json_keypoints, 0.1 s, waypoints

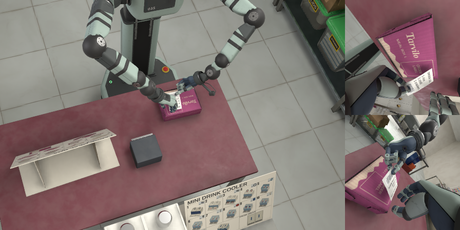R 496 -54 122, 7 0 -100, 28 96 2, 19, tips 13 23 104, 18 55 105, 4 56 105, -11 56 103. L 441 7 125, 29 -92 -27, 64 -2 77, 0, tips 13 -36 104, 14 -44 105, 5 -38 52, -8 -36 47. Base. Camera 1291 -494 1876, -38 23 -90, 31 94 11
{"right": {"points": [487.3, -55.0, 241.7, 490.4, -73.3, 121.5, 501.4, -35.5, 122.5], "thumb": [12.6, 23.4, 104.2], "index": [17.5, 55.1, 105.0], "middle": [3.5, 55.5, 105.4], "ring": [-10.8, 55.6, 102.6]}, "left": {"points": [406.2, 117.4, 157.1, 447.8, 7.0, 132.9, 435.0, 7.4, 117.5], "thumb": [12.8, -35.5, 104.2], "index": [14.2, -43.6, 105.2], "middle": [5.4, -37.6, 52.3], "ring": [-8.3, -35.9, 46.9]}, "base": [0.0, 0.0, 0.000]}

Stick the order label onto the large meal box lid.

{"right": {"points": [487.2, -54.8, 241.6, 490.3, -73.2, 121.5, 501.6, -35.9, 122.4], "thumb": [12.8, 24.1, 104.2], "index": [17.8, 54.7, 104.9], "middle": [3.6, 55.1, 105.0], "ring": [-11.0, 56.7, 102.3]}, "left": {"points": [404.4, 117.2, 150.7, 446.5, 6.9, 126.7, 433.4, 7.3, 110.9], "thumb": [14.8, -45.5, 100.5], "index": [15.6, -34.2, 101.0], "middle": [5.4, -37.7, 53.2], "ring": [-8.2, -35.0, 47.7]}, "base": [0.0, 0.0, 0.001]}
